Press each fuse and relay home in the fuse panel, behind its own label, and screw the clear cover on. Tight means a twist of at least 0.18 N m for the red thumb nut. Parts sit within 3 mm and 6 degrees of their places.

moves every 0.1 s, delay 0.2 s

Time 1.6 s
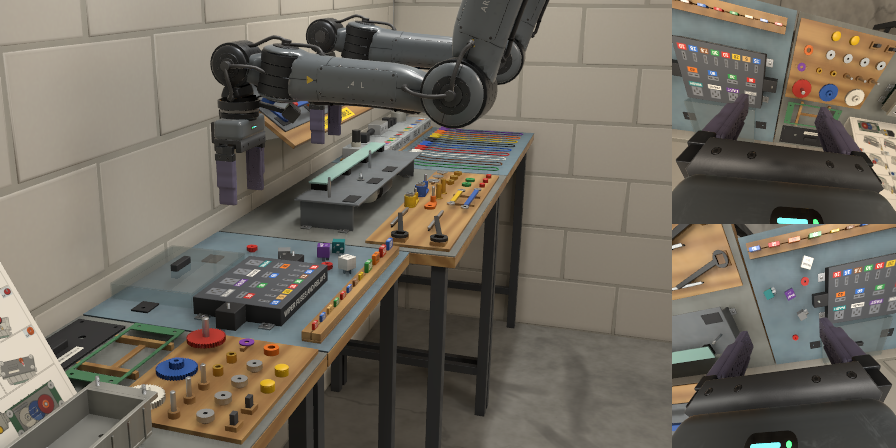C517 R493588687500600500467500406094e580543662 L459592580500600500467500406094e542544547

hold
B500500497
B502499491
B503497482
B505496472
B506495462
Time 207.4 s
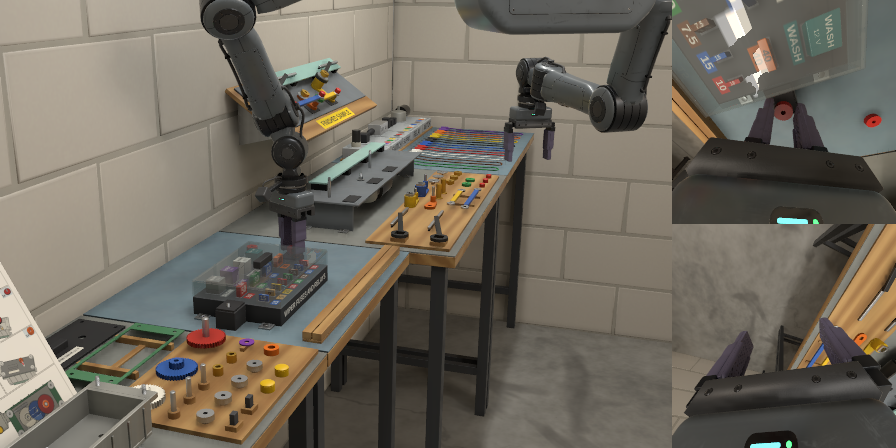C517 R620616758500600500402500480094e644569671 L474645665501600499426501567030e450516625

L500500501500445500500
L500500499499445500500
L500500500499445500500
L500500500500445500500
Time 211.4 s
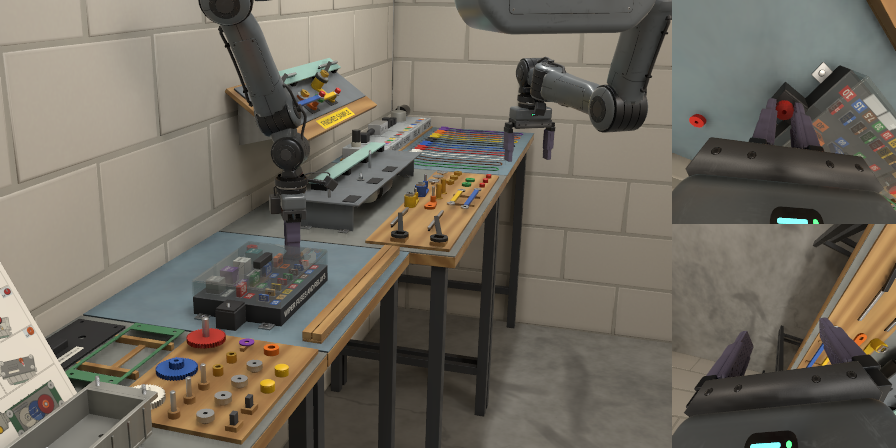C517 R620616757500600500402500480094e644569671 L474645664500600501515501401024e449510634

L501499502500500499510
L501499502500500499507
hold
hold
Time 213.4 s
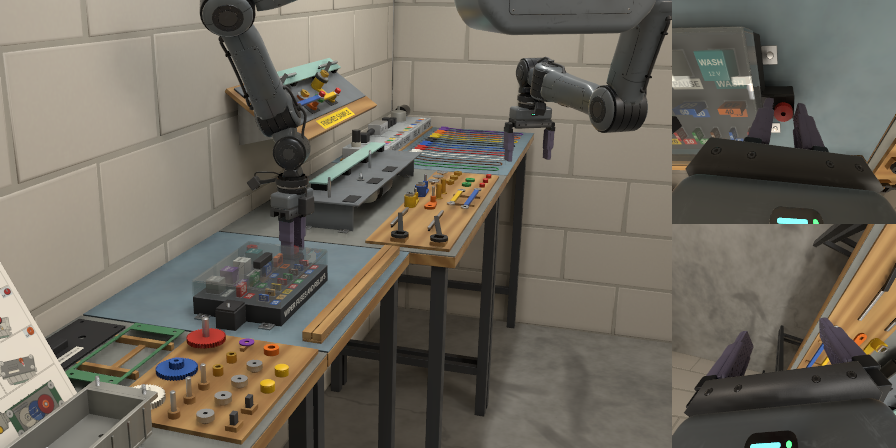C517 R620616758500600500402500480094e644569671 L474645665499600499542501591031e449515628

L500500499500445500500
L500500499500445500500
L500500500500445500500
L500500500500445500500
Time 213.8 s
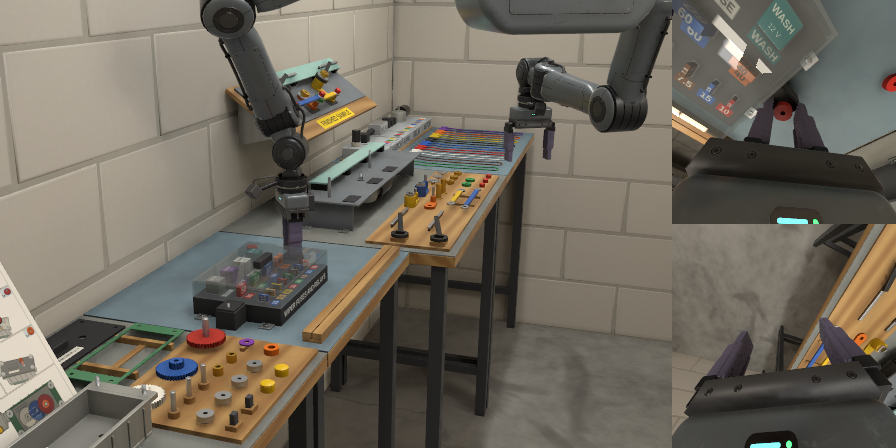C517 R620616758500600500402500480094e644569671 L474645665500600499460501592031e449516627

L500500500500445500500
L500500500500445500500e500500499
L500500501500445500500
L500500501500445500500
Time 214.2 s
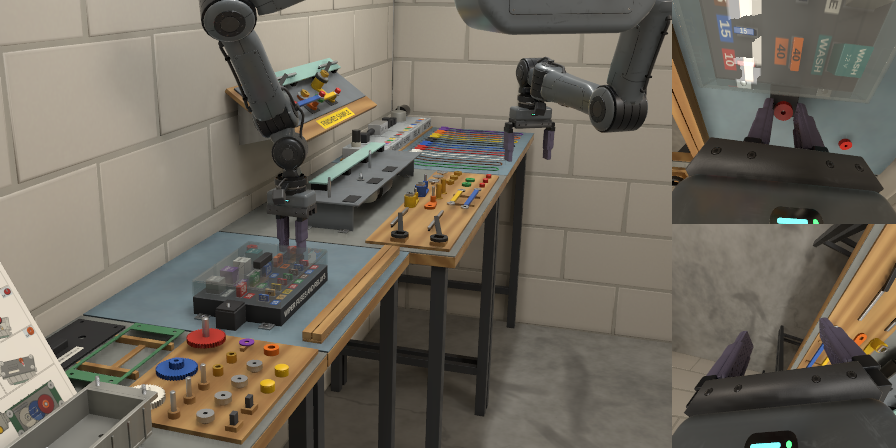C517 R620616758500600500402500480094e644569671 L474645665501600500405501531031e450517624

L500500499500445500500
L500500500500445500500
L500500501500449500470
L500500501500468500500
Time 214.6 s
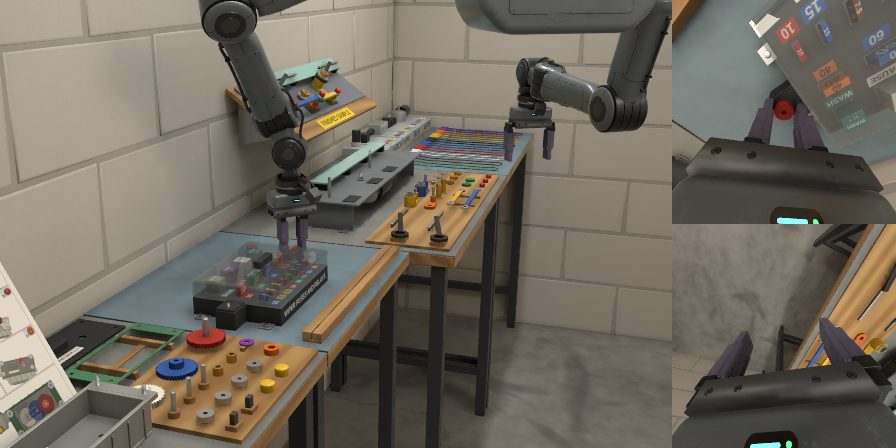C517 R620616758500600500402500480094e644569671 L474645665501600500414501449031e450517623

hold
hold
hold
hold
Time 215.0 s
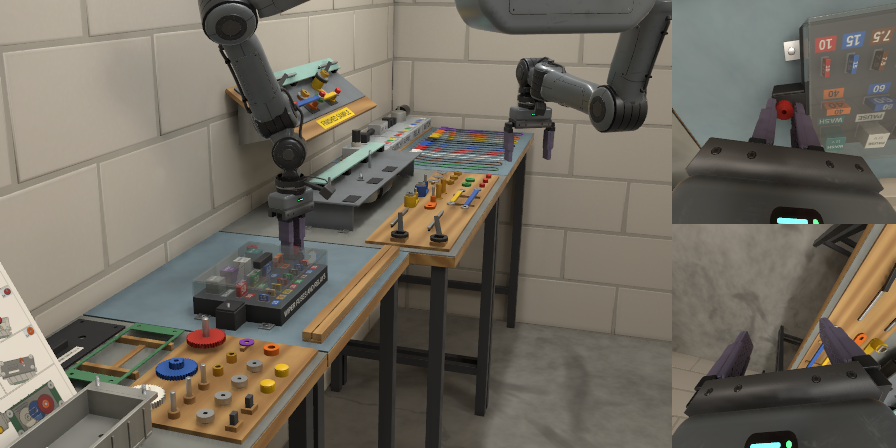C517 R620616757500600500402500480094e644569671 L474645665501600500439501420024e450518621

L501500500500504500500
L501500500500523499500
L501500500500544499500
L501500500500553499500e499497506
L501500500500555499500
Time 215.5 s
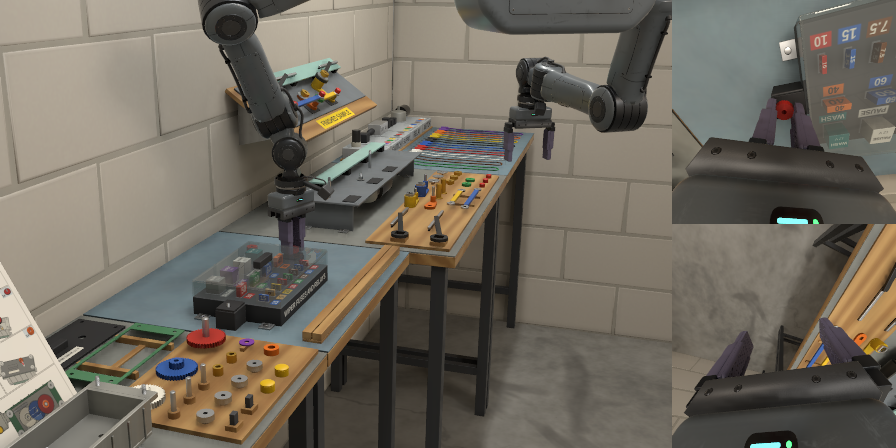C517 R620616758500600500402500480094e644569671 L474645665501600500428501431024e450518622

L500500500500556499500
L500500500500555499500
L500500499500555499500
L499500499500555499500e499496507
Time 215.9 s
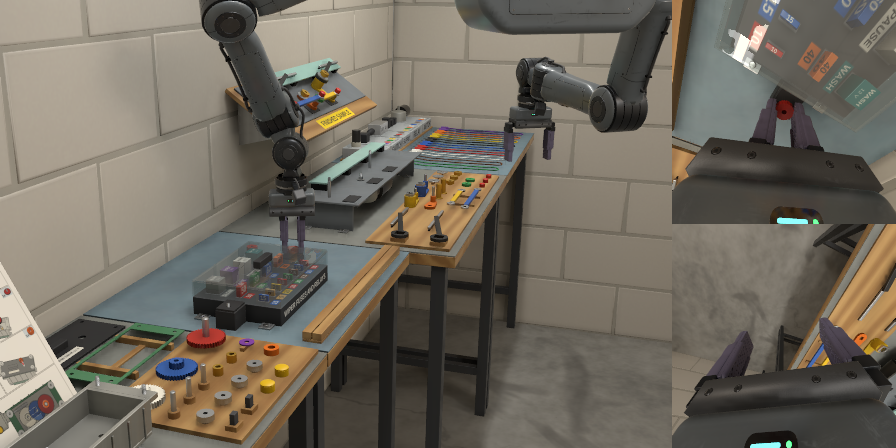C517 R620616758500600500402500480094e644569671 L475645665500600500400501507024e450517624

L499500500500555499500
L498500500500555500500
L498500500500555500500
L498500500500555500500
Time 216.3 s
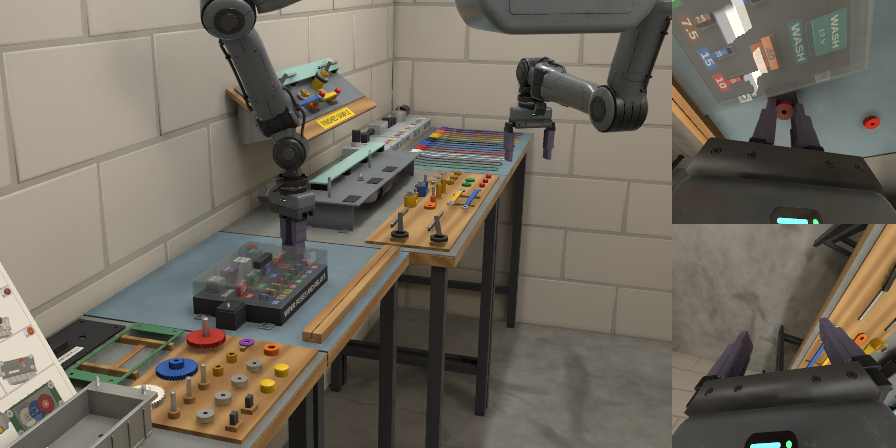C517 R620616758500600500402500480094e644569671 L475645665501600499439501579024e450516626

L498500501500555500500
L498500501500555500500
L498499501500555500500e499496506
L498499502500555500500
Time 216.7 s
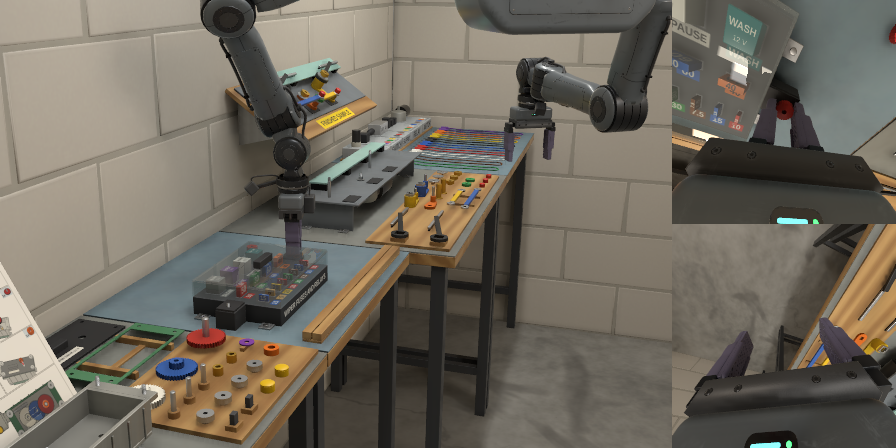C517 R620616758500600500402500480094e644569671 L475645664500600499518501598024e449515627

L498499502501555500500
L498499502501555500500
L498499503500555500500e499494506
L499499503500556500500
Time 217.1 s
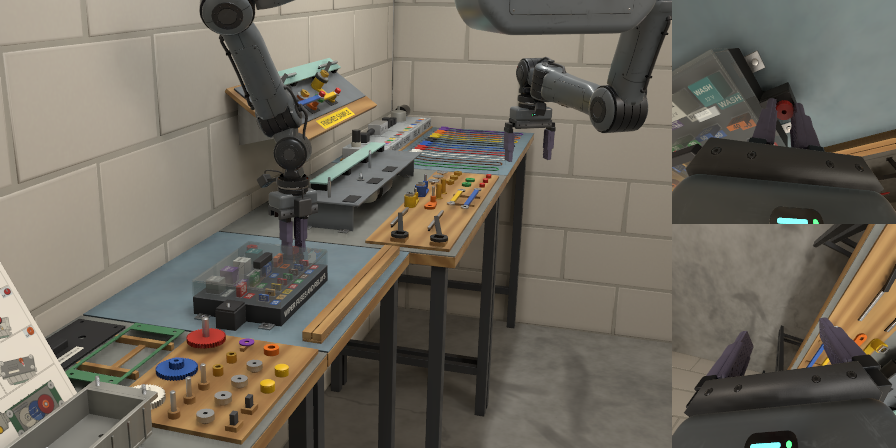C517 R620616757500600500402500480094e644569671 L475645664499600499586501551024e449514629

L499499503501555500500
L499499503500555499500
L500499503500555499500
L500499503501555499500
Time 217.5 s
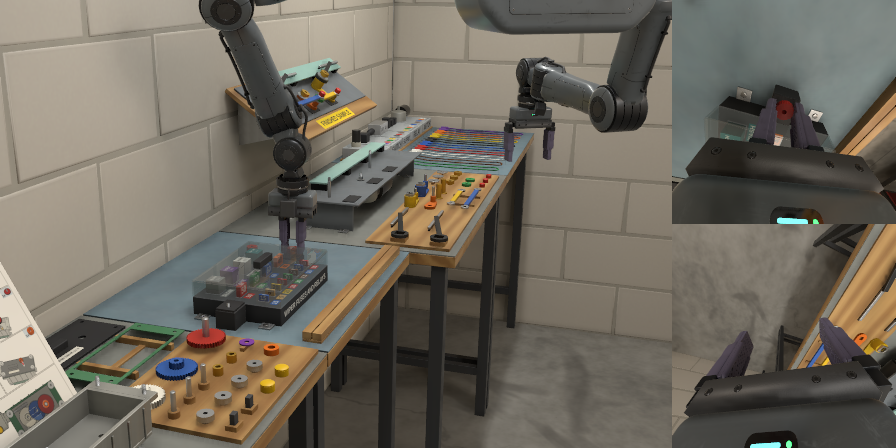C517 R620616757500600500402500480094e644569671 L474645664499600500595502470024e449513631

L500499503500555499500e500495508
L501499502500552499500
L501499502500532500500
hold
